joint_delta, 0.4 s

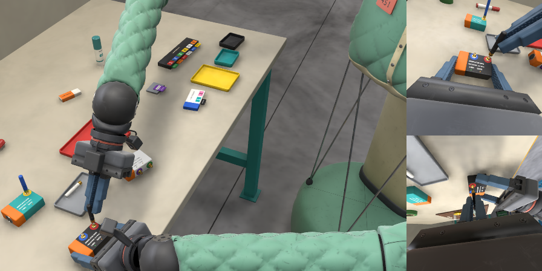R joints 93 18 -104 76 -99 41 -156, 1009 94 75, 47 41 -78, -65 76 1, 7. L joints 78 38 -92 73 139 -27 116, 1031 136 20, 45 -78 -44, -87 -50 0, 74. Torso joints 578. Camera 1069 692 761, -34 -66 -67, -89 46 0

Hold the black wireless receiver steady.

R496499498500496497502493 L500500500500499500500490
